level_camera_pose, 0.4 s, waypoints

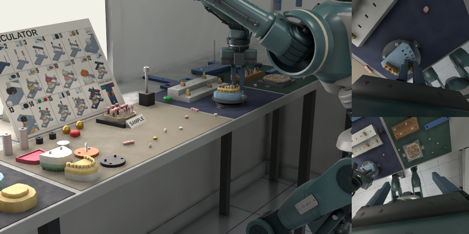R 379 262 1990, 0 100 0, 71 0 70, 110. L 197 493 1805, 0 100 -1, 100 0 -3, 13. Base. Camera 553, 0 31 95, 100 0 0
R595565748500600500571500570110 L549623701500600499600500497013 B500500500

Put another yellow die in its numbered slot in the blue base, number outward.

L549624701500600499600500497023
